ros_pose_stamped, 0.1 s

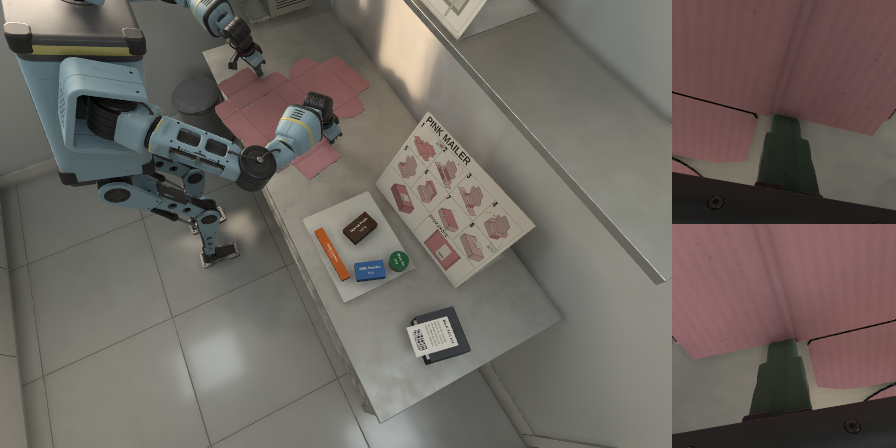R 591 -246 14, 22 6 -97, -23 97 1, 0. L 482 171 14, 22 5 -97, -31 95 -2, 0. Base. Camera 243 -1004 1071, 19 39 -90, 90 -44 0
right_pose: {position: {x: 0.5914, y: -0.2456, z: 0.0140}, orientation: {x: -0.115, y: 0.987, z: 0.017, w: 0.112}}
right_gripper: {position: 0.0000}
left_pose: {position: {x: 0.4822, y: 0.1707, z: 0.0140}, orientation: {x: -0.154, y: 0.981, z: 0.010, w: 0.114}}
left_gripper: {position: 0.0000}
base: {forward: 0.0000, left: 0.0000, turn_left: 0.000}

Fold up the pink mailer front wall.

right_pose: {position: {x: 0.5609, y: -0.2493, z: 0.0051}, orientation: {x: -0.085, y: 0.991, z: 0.011, w: 0.101}}
left_pose: {position: {x: 0.4788, y: 0.1748, z: 0.0120}, orientation: {x: -0.124, y: 0.986, z: 0.011, w: 0.107}}
base: {forward: -0.0002, left: -0.0001, turn_left: 0.000}
